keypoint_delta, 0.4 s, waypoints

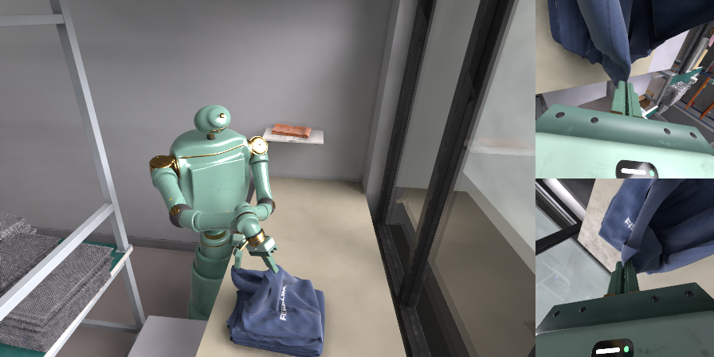R 27 813 846, 46 85 -23, -63 50 59, 3. L -115 896 953, -12 77 -63, -15 -64 -75, 2. Base. Camera 1877, 0 47 88, 100 -1 0

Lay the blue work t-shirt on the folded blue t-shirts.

R500500500497502503503498497 L486546424502482484500479475 B500500500
